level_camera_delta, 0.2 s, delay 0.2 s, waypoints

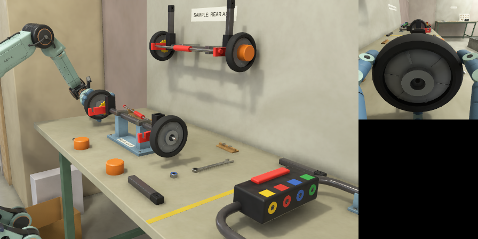R -356 321 1460, 59 10 -80, -72 50 -47, 132, tips 0 -75 147, 64 36 147, -64 36 147. Base. Camera 422, 1 25 97, 100 -2 0

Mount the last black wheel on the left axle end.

R506500490490500493485t500531503i461473500m537474501 B500500500
